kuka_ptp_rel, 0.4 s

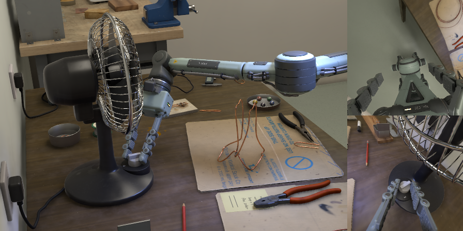R joints 93 47 94 70 133 95 78, 339 -845 810, 72 -20 -67, -27 -96 0, 31. L joints 148 17 -106 87 -35 98 -114, 408 1 1100, 0 0 -100, 0 -100 0, 116. Torso joints 235. Camera 1388 -554 1382, -90 -17 -40, -16 99 -5

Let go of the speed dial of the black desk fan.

R: GRIP(0.0)
